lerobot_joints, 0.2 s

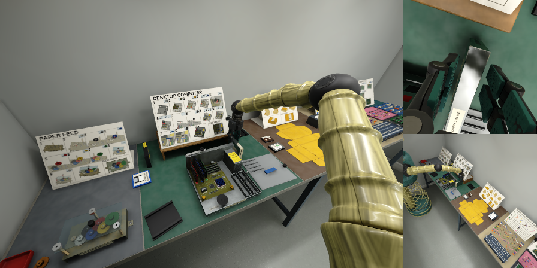R joints 115 32 32 71 -50 -59 6, 910 -377 111, 0 0 -100, 20 -98 0, 40. Torso joints 720. Base. Head -10 35. Camera 137 -16 726, 81 -14 -57, -17 -98 0
{"j1.pos": 114.6, "j2.pos": 31.6, "j3.pos": 31.7, "j4.pos": 71.4, "j5.pos": -50.5, "j6.pos": -59.0, "j7.pos": 5.6, "grip.pos": 35, "t1.pos": 720.0, "forward.pos": 0.0, "left.pos": 0.0, "turn_left.pos": 0.0, "pan.pos": -10.0, "tilt.pos": 35.1}

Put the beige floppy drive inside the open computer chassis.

{"j1.pos": 113.6, "j2.pos": 31.6, "j3.pos": 31.9, "j4.pos": 71.1, "j5.pos": -50.8, "j6.pos": -58.2, "j7.pos": 5.7, "grip.pos": 35, "t1.pos": 719.9, "forward.pos": 0.0, "left.pos": 0.0, "turn_left.pos": 0.0, "pan.pos": -9.9, "tilt.pos": 35.0}
